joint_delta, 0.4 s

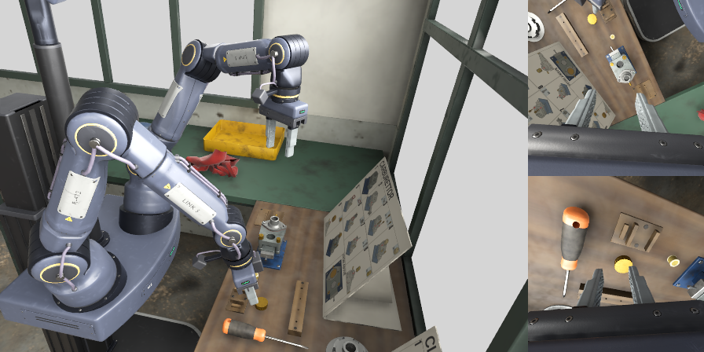R joints -32 33 -18 115 -12 25 2, 447 -80 71, 22 14 -96, -41 91 4, 34. L joints -13 27 26 62 152 -105 88, 462 108 375, -1 0 -100, -82 57 0, 54. Torso joints 454. Base. Camera 564 -691 757, -14 85 -50, 98 20 5

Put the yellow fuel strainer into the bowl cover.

R616560702476469446248500 B500500500
